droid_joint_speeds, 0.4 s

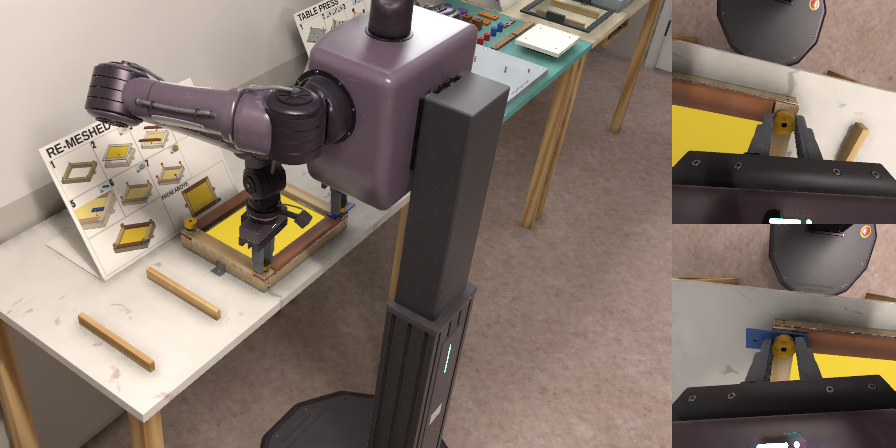R joints 65 48 -107 134 -75 -36 163, 226 -157 67, 0 -1 -100, -19 98 -1, 27. L joints 91 23 -131 133 -57 -26 -160, 226 111 67, 0 0 -100, -14 99 0, 25. Torso joints 823. Base. Camera -576 1069 1131, 44 -66 -61, -80 -59 7

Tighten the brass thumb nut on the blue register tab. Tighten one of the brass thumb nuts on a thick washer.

[0.00, 0.00, 0.00, 0.00, 0.00, 0.00, 0.00, 1.00, 0.00, 0.01, 0.00, 0.00, 0.01, 0.00, -0.01, 0.63, 0.000, 0.000, 0.000, 0.000]
